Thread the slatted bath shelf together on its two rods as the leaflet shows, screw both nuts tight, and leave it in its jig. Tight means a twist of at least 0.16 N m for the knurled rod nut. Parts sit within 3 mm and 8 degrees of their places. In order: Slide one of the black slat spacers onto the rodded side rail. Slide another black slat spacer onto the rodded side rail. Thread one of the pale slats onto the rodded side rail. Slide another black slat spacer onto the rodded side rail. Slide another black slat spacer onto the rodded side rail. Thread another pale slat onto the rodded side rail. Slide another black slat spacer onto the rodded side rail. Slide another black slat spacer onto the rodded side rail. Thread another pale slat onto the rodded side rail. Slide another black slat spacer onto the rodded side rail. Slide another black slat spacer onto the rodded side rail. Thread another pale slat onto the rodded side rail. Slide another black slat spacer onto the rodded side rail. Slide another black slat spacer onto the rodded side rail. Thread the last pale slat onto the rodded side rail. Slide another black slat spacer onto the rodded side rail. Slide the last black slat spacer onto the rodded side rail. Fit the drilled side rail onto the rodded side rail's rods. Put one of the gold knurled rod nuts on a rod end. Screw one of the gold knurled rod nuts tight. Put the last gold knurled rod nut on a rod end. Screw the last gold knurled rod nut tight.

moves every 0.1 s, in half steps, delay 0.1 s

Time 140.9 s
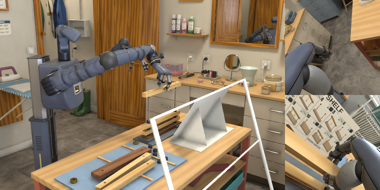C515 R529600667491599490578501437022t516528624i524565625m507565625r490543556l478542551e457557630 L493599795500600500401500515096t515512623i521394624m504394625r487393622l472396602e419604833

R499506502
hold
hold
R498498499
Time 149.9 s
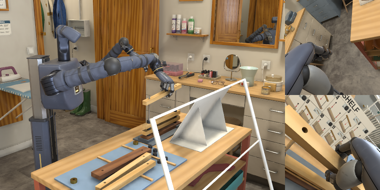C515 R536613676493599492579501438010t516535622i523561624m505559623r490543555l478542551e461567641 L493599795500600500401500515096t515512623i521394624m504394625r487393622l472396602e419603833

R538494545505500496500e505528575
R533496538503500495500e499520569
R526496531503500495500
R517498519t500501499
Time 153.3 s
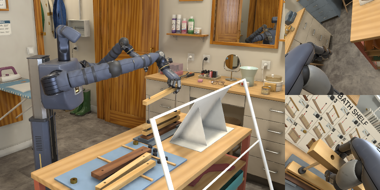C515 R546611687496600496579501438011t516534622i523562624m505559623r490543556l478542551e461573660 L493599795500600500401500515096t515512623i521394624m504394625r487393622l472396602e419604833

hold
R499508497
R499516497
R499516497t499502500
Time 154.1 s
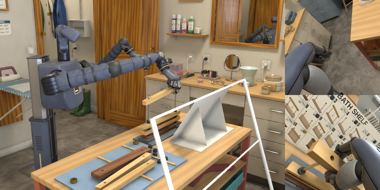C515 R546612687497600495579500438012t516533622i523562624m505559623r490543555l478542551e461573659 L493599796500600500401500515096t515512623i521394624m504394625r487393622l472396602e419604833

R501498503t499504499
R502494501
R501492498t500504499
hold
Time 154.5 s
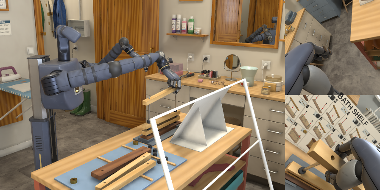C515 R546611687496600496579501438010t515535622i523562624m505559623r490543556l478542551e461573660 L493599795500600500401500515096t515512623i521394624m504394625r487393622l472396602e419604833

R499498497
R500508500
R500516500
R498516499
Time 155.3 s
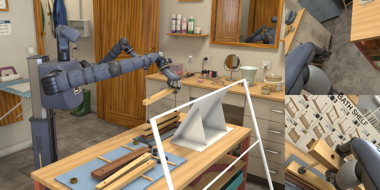C515 R546611687497600495579499439010t515535622i523562624m505559623r490543555l478542551e461573659 L493599796500600500401500515096t515512623i521394624m504394625r487393622l472396602e419604833

hold
hold
Rt500501500r501500500 Lt517491502i501493497m500497500
Lt548461497i502480490m500484497r499493498l499498499
Lt560431479i504471482m500471491r498479491l496494496
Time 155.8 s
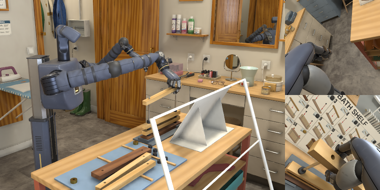C515 R546611687497600495579499439011t516534621i523562624m505559623r490542555l478542551e461573659 L493599796500600500401500515096t535502625i522388622m504389625r487392621l472395602e419604833

Rt500501500r500501501 Lt538411459i505469476m500462482r496474486l492488490
Lt499420455m500470481r496473481l491486487
Rr499501501 Lt481449470r497483486l492487486
Lt483478487i500497496r499494495l495493493
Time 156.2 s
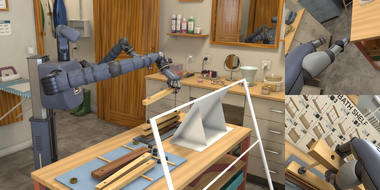C515 R546611687497600495579499439011t516534622i523562624m505559623r490543555l478542551e461573659 L493599796500600500401500515035t567405579i526360602m504349605r483360602l463383592e419604833

Rr499501501 Lt491496500i497507507m500505505r500502502
Lt495512509i491537523m500543522r501521514l499503502
Rr500501502 Lt489526512i492570525m500590508r504571513l505540516
Rr500500502 Lt479539508i495579514m502596470r506594479l514574499
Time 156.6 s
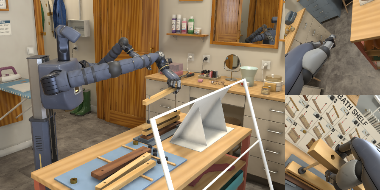C515 R546611687497600495579499438011t516534622i523562624m505559623r490543555l478542551e461573659 L493599796500600500401500515001t554410586i518395624m503394626r484386617l462390597e419604833

Lt468545495i499552502m503563449r506574453l516572468
Lt475532493i500524497r503531452l506542457
Lt485517494l505510473
Lt494504497i500503499m500500496r500500492l504500493
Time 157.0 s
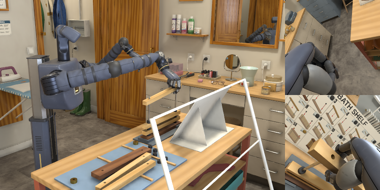C515 R546611687497600495579499438010t516535622i523562624m505559623r490543556l478542551e461573659 L493599796500600500401500515000t524453582i517447626m506457576r490460569l477462564e419604833

L503500495t498502498l501499496
R500512500 L506504482499502497500t498503499i500504499
R499508502t499501500 L507510465500506493500
R499504502t499500500 L509516445497510489500
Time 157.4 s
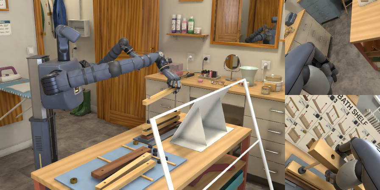C515 R545611688496600495579499438010t516535622i523562624m505559623r490543556l478542551e461573659 L493600792503600500401503517000t521456580i517451625m506456574r490460566l478461560e419604833

R499502502t500495501i500504500m500506501r499500502l500499501 L511518430496512486500e501504498
R499500502t500489502i501509501m500511502r500498505l501498503 L513522415496516484500
Rt500489502i501509501m501511502r500499505l501498505 L514526404495518481500
Rt500491501i501507501m501508501r500499506 L514526397494518478500
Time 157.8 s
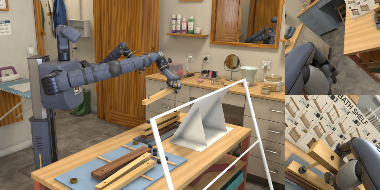C515 R545611688496600496579500438027t515526623i523569625m506568624r490541560l478540554e461573659 L496605775514599496405514528000t521456580i517452625m506456574r490460566l478461560e420604832

R498500499t500495501r500499505 L514526397493518477500e515498497
R490502489499500502500l500500502 L514528397490520478500e535530483
R483502478496500502500r500500502 L515528395489520480500
R475504467495500504500r500500501l500500502e505486443 L516528393489520480500
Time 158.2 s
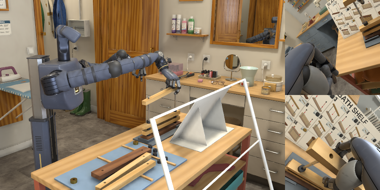C515 R543611686495600494579500438036t515521624i524572625m506572625r490541565l478539557e462572654 L500611753528595488413530539000t521456580i517452625m506456574r490460566l478461560e427608829

R470506460494500506500e501484438 L516528393489520480500
R465504457494500506500l501500502 L512530396487520479500
R464504458494500506500 L508532398485522478500
R465504461495500504500 L506536399487520479500
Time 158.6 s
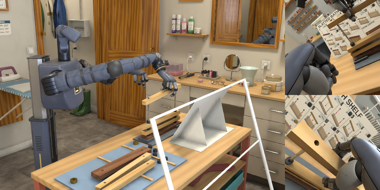C515 R536613677492599490579500438036t515521624i524572625m506572625r490540566l479539559e462569641 L503617730539588474426547548000t521456580i517452625m506456574r490460566l478461560e437625818

R466504459495500504500 L505540401488518481500
R465506457 L503540400487518483500
R465506457498502503500 L500542401485520482500
R464504458498502503500 L497544401485520482500
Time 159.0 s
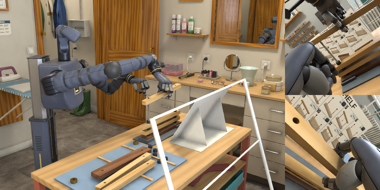C515 R529614668490599488579500438036t515521624i524572625m506572625r490540566l479539559e461569628 L504625708546580461440560552000t521456580i517452625m506456574r490460566l478461560e440640805

R466504459496502502500 L498546404482520483500
R466506459496502502500e487492455 L503544407481520482500
R466506459496502502500 L509540408482520483500
R466504459498502503500 L518534413486516487500
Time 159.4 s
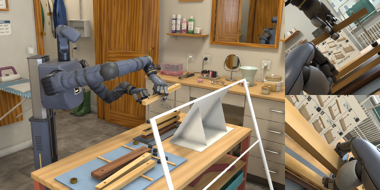C515 R521615659489598485578500437036t515521624i524572625m506572625r490540566l479539559e458568618 L505633688548568444456573552000t521456580i517452625m506456574r490460566l478461560e438652792

R468504460498502503500 L527526418
R475504467 L535520423497502498500
R481504477497500501500 L543516426
R490502489 L544512436
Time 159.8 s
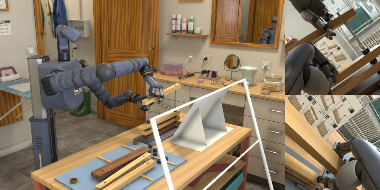C515 R516616652488598484577500436036t515521624i524572625m506572625r490540566l479539559e455568610 L512638670548565440460576551000t521456580i517452625m506456574r490460566l478461560e444655777

R497500498499500502500 L541508445
L533506459
L523504472
R500500500 L510500487
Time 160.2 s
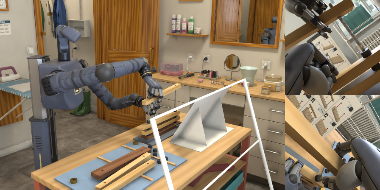C515 R515616652487598484577500437036t515521624i524572625m506572625r490540566l479539559e455568610 L519640661547565440460576551000t521456580i517452625m506456574r490460566l478461560e449654767

L502498497
hold
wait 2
L500500500
Rt500505500i500496500m500496500 L503502499
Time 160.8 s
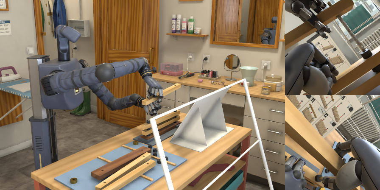C515 R515616652487598484577500436036t515521624i524572625m506572625r490540566l479539559e455568610 L520640660548565440460576550000t521456580i517452625m506456574r490460566l478461560e449654766

L504508498
Rt500505500i500496500 L505510496
Rt500504500i500496500m500496500 L505512496
Rt500504500i500496500m500496500 L502510497
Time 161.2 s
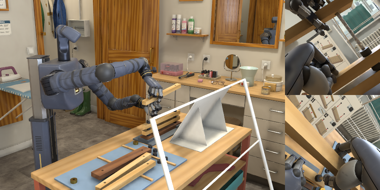C515 R515616652487598484577500436026t515527624i524568625m506568625r490540566l479539559e455568610 L521641660548564440460576550000t521456580i517452625m506456574r490460566l478461560e449654766

Rt500504500i500496500 L501508498
Rt500504500i500496500m500496500 L501510498
R500500500t500504500i500496500m500496500 L504512498i500502499
Rt500504500i500496500m500496500 L504514498
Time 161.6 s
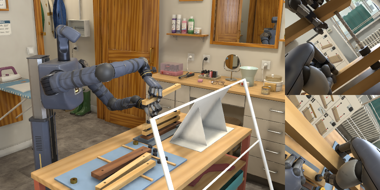C515 R515616652487598484577500437016t515532624i524562625m506563625r490540566l479539559e455568610 L521642659548564440460577550000t521456580i517450625m506456574r490460566l478461560e449654765

Rt500504500i500496500m500496500 L504516498
Rt500504500i500501500m500496500 Li501503499
Rt500504500i500501500m500496500 Li501504499
Rt500504499i499496499m500499500 L504514498i501505499
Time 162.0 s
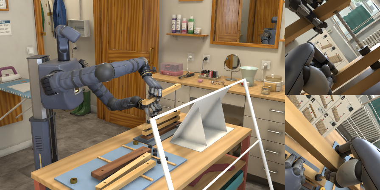C515 R515616652487598484577500436010t515535625i524562625m506559625r490540566l479539559e455568610 L521642659548564440461577550000t521456580i517449625m506456574r490460566l478461560e449655765

Rt501514495i498490497m500495497r500500498l500500498
Rt502523490i498485495m499490495r500500497 Li501506498
R503496499499500502500t503526488i498485495m499489494l501500497
R503492499r500500497
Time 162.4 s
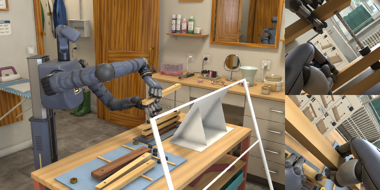C515 R515616652486598484577500436003t516539623i524559625m506555623r490540563l479539557e455568610 L521642659548563440461577550000t521456580i517451625m506456574r490460566l478461560e449655765

R503490499t502522490i497486495r500500497l501501498e498480508 Li500505498
R503486499498500499500m500493497l500500498e495472509
R502484501497500501500r500500497l500500498e495476509
R502482501e496482507
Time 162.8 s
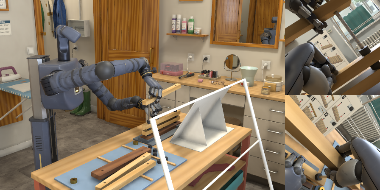C515 R515616652485597482577500436003t516539623i524559625m507556623r490540560l479540555e454565611 L521642659548563439461577550000t521456580i517451625m506456574r490460566l478461560e449655765

R500480500m499492496r500501497l500501498
R500480500498500499500
hold
Rt502523489i498487495r500501498l500501498
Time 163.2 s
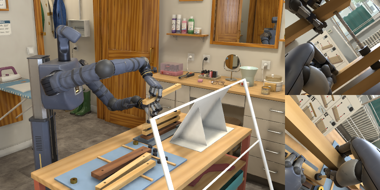C515 R515615652484597482577501436003t516539623i524559625m506556624r490541558l478540553e454564612 L521642659548563439461578549000t521456580i517451625m506456574r490460566l478461560e449655765

hold
hold
Rr500502499 L500524500
R497484501 L499526502
R496484502 L499530502
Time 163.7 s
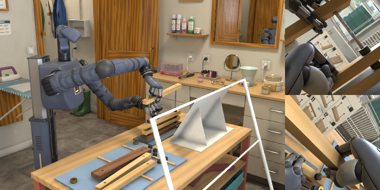C515 R515615652484597482577500436003t516539623i524559624m506556624r490543556l478541551e454564612 L521642659548563439461578549000t521456580i517451625m506456574r490460566l478461560e449655765

L500532500
R497482501 L500532500
R499480502 L501534498
R500478500 Li501507498
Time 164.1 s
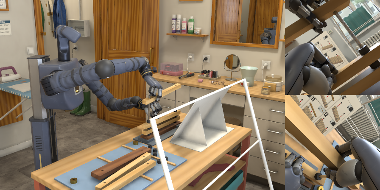C515 R515615652484597482577500436003t517539623i524560625m507556624r490543556l478541551e454564612 L521642659548562439461578549000t521456580i517449625m506456574r490460566l478461560e448655765

R500476500 Li501508497
Li501509497
Li502511496
Li502513495
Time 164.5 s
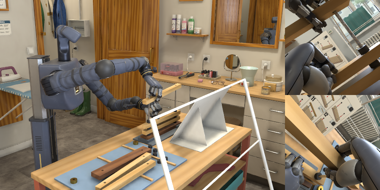C515 R515615652484597482577501436004t517539623i524560625m507557624r490543556l478541551e454564612 L521642659549562439461578549000t521456580i516447626m506456574r490460566l478461560e448655766

Li502512496
Li502514495
Li503515494
hold
R499476502498500499500
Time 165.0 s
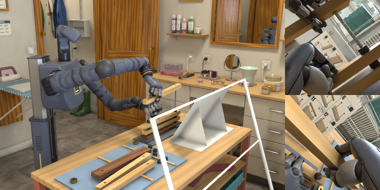C515 R515615652484597482577501436004t517539623i524560625m507557624r490543556l478541551e454564612 L521642659549562439461578549000t521456580i518448626m506456574r490460566l478461560e448655766

R499474502 Li501514495
R499472502498500499500 Li501515494
Li502517493
R499472502
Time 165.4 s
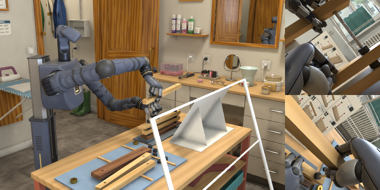C515 R515615652483597481577501436004t517539623i524560625m507557624r490543556l478541551e454564613 L521642659549562438461578549000t521456580i517449626m506456574r490460566l478461560e448655765

Li503516494
hold
Li503517493
L501534498i503518493
Li503518492
Li504518492
R499472502502500501500
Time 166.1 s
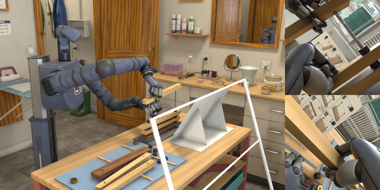C515 R515615652483597481577501436004t517539623i525560625m507557624r490543556l478541551e454564613 L521642659549562438462578549000t521456580i517450625m506456574r490460566l478461560e448655765

R497472501506500506500 Li504519492
R498472499508500507500
R498472499505498503500 Li504520491
R500474500499500495500
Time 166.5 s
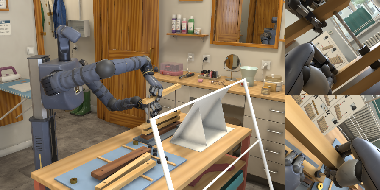C515 R515615653478596484577508437005t518539623i525560625m507557624r490543556l478541551e454564613 L521642659549562438462579549000t521456580i517450625m506456574r490460566l478461560e449655765

R500476500490502485500
R500476500484502479500
R500474500484502479500e493468512 Li504520491
R501474498490502485500e492468509
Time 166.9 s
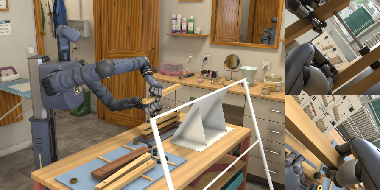C515 R515615652485596478577497437005t517539623i525560625m507558625r490543556l478541551e454562614 L521642659549562438462579549000t521456580i517450625m506456574r490460566l478461560e449655765

Re493476505 Li504521490
R499474497503500502500e492478502
R499472497510498511500e493482500
R501472498514498513500 Li505521490
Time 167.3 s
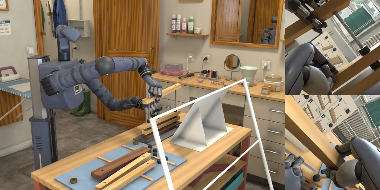C515 R515615652485597479577498436005t517539623i525561625m507558625r490543556l478541551e454560614 L521641659549562438462579549000t521456580i517451625m506456574r490460566l478461560e448655765

R501474498512498512500
R498474499508500507500 Li505522490
hold
R500476500493502492500 Li505522489
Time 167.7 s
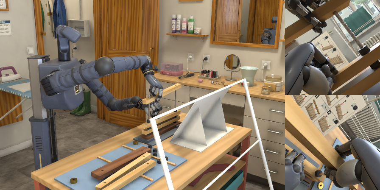C515 R515614653477596486577509437006t518538623i525561625m507558625r490543556l478541551e454561613 L521641659549562438462579548000t521456580i517451625m506456574r490460566l478461560e449655765

R500476500487502483500 Li505521490
R500476500484502479500
R500476500486502480500 Li505522489
R501476498493500489500
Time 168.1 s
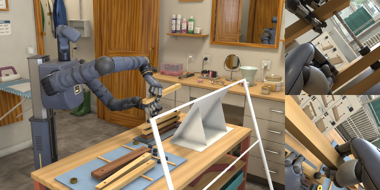C515 R515615653485597479577497436005t517539623i525561625m507558625r490543556l478541551e454560614 L521641659549562438462579549000t521456580i517451625m506456574r490460566l478461560e449655765

R501474498501500498500
R501474498505500503500
R501474498505500503500
R499474497502500501500
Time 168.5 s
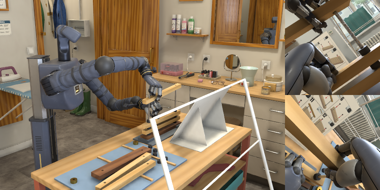C515 R515615653484597480577500436005t517539623i525561625m507558625r490543556l478541551e454561614 L521641659549562438462579548000t521456580i517451625m506456574r490460566l478461560e449655765

hold
hold
Rt501527487i496483494m498487492 L500540500i505523488
Rt501528486m498486492 L500544500
L497546501
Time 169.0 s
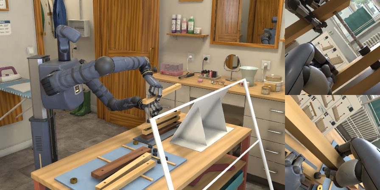C515 R515615653483597481577501437005t518539623i524561625m506558625r490543556l478541551e454561614 L521641659549562438462579548000t521456580i517451625m506456574r490460566l478461560e448655765

L497548501
R499472497 L500550500
L501552498
Li506526487
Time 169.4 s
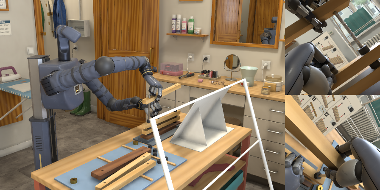C515 R515615653483597481578501437005t517539623i523561625m506558625r490543556l478541551e454561614 L521642659549561438462579548000t521456580i517449625m506456574r490460566l478461560e448655766

R499470497
hold
Li506527486
Li506528486
hold
Li506529485
Li507529485
L501552498i507530484
L501554498
hold
L501556498
R500468496 L501558498
R500466496 L501560498i507530483
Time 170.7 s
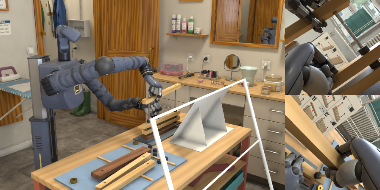C515 R515615653483597481578502437005t517539623i523561625m506558625r490543556l478541551e454561614 L521642659549560437463580547000t521456580i517449625m506456574r490460566l478461560e448655766

Li507531483
R502464497
Li507531483
hold
R499462497 L501560498
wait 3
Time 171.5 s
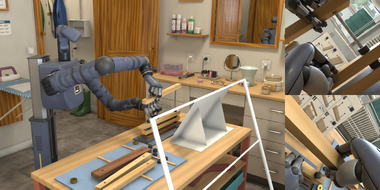C515 R515615653482597481578502437006t517539623i523561625m506559625r490543556l478541551e454561613 L521642659549560437463580547000t521456580i517449626m506456574r490460566l478461560e447656766

R502466497 L502554497
R502470497 L504550498
R501476498 L504544498
R499480497 L501538498i507531483
R499484497 L501534498
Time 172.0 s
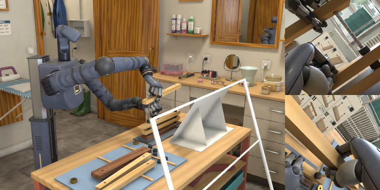C515 R515615653483597481577501437005t517539623i523561625m506558625r490543556l478541551e454561613 L521642659549561438462579548000t521456580i517451625m506456574r490460566l478461560e448655765

R501486498 L500528500
R501490498 L500524500
R500490500 L499520502
R500492500 L499518502
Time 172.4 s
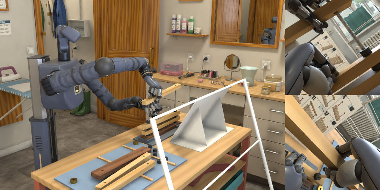C515 R515616652484597481577501437004t516539623i523560625m505557625r490543556l478541551e454562613 L521641659548563439461578549000t521456580i518456623m506456574r490460566l478461560e449655765

R503494499t502522491i498487496m500490495 L499516502
Rt501508498i500496499m500497499
Rt500499500i500501500m500501500 Lt500499500i505519488
Rt500499499i500503500m500503500 L498520503i504518489
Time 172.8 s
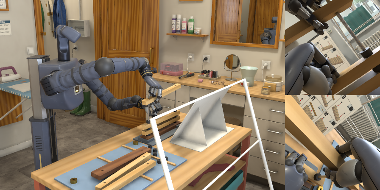C515 R515616652484597481577500436008t516536624i523560625m506558625r490543556l478541551e454562613 L521641658548563439461578549000t521457581i519460622m506456574r490460566l478461560e449654765

Rt500499499i500504500m500503499 Li504517489
R499498502t500499499i500504500m499503499 Li504515491
Rt499489500i500512500m500512499r500498504l500500503 Li503514492
Rt499485500i500510500m500513499l500499503
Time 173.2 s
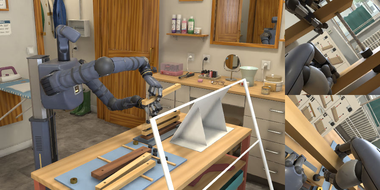C515 R515614652485597480577499436026t516528624i523569625m505569625r490542558l478541552e454561614 L521641659548563439461577550000t521456580i518459622m506456574r490460566l478461560e449654765

Rm501513499r500498507l501498506
Rt499494500m501504500r500499504l500499504
Rt500499501m501499501r500500504l500500503 Li503514492
Rt500501501r500500502l500500502
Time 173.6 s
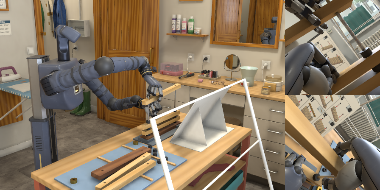C515 R515615652485597480577499436041t515519624i523574625m506576625r490541563l478540557e454561614 L521641659548563439461577550000t521456580i518459622m506456574r490460566l478461560e449654765

Rm500498500r500500502 Li503513493
Rr500500502 Li503512493
Rm500499500l501500501 Li503511494
Rr500499501 Li502511495
R501500498 Li502510495
R502490497506500497500l500500501 Li502509496
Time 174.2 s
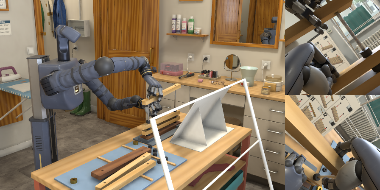C515 R515615652484597480577499436039t515520625i523574625m506574625r490540566l479540559e454561614 L521641659548563439461577550000t521456580i518457623m506456574r490460566l478461560e449654765

R502478492511500493500e485486478 Li501507497
R494478483508500493500
R486488473505500496500 L502516501i501506497
R480496470 L502506501
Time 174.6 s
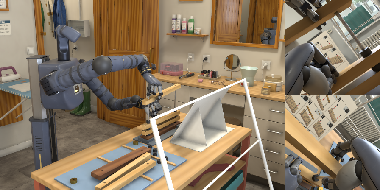C515 R513611650488598485577500436039t515520625i523574625m506574625r490540566l479539560e450559608 L521641659548563440461577550000t521456580i518456623m506456574r490460566l478461560e449654765

R480500470 L498498499i501505498
R478500471 L492496491i500503499
R476500470 L485498482
R473500470 L481500477
